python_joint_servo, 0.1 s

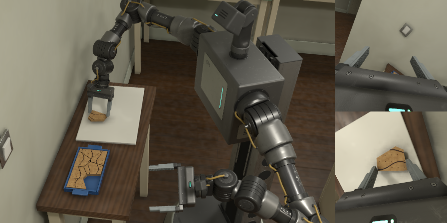R joints 97 58 -123 106 -40 2 -103, 512 -343 39, 20 33 -92, 85 -53 -1, 76. L joints -15 61 34 144 -35 -26 -67, 479 386 336, 96 -28 -7, -22 -88 42, 110. Torso joints 716. Camera 734 1175 1325, -26 -72 -64, -95 31 4
right.servo_j([1.693, 1.015, -2.154, 1.851, -0.702, 0.028, -1.791])
right.gripper.move(0.076)
left.servo_j([-0.265, 1.064, 0.602, 2.511, -0.609, -0.459, -1.169])
left.gripper.move(0.110)
torso.move(0.716)

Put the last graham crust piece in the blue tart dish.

right.servo_j([1.727, 0.967, -2.127, 1.902, -0.755, -0.024, -1.623])
right.gripper.move(0.073)
left.servo_j([-0.265, 1.066, 0.603, 2.509, -0.609, -0.457, -1.167])
